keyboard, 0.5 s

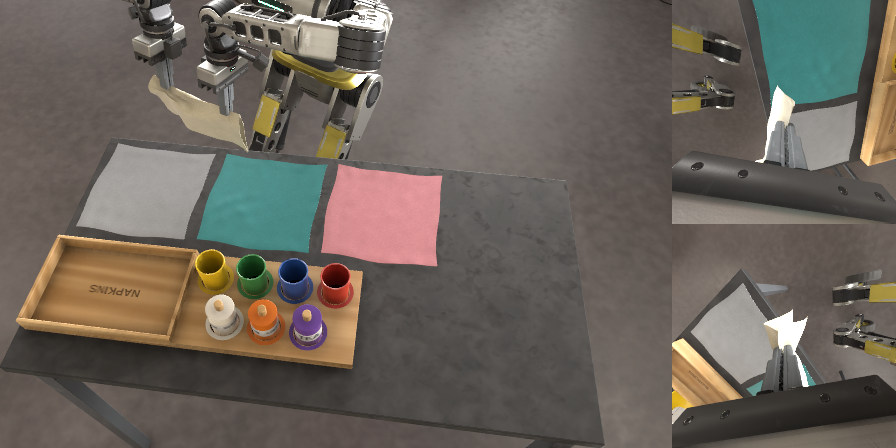R -386 836 965, -9 98 -16, 49 18 85, 2. L -241 836 881, -9 99 -14, -48 -17 -86, 2. Base. Camera 1003, 0 82 57, 100 0 0

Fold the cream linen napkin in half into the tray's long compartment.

R> s1 x1 B 123 10 9.6
